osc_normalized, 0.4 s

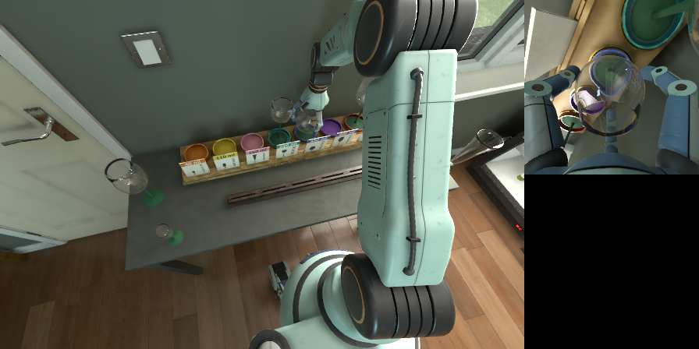R 537 -112 99, -1 0 -100, 100 8 -1, 94, tips 0 -58 147, 47 26 147, -46 25 147. Base. Head -14 62. Camera 34 195 717, 45 -11 -88, -24 -97 0

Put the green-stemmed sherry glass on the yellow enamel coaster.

[0.000, 0.000, 0.037, 0.000, 0.000, 0.000, -0.60, 0.000, -0.033, 0.001, 0.053, 0.033, 0.001, -0.060, 0.038, 0.002, 0.000, 0.000, 0.000, 0.000, 0.000]
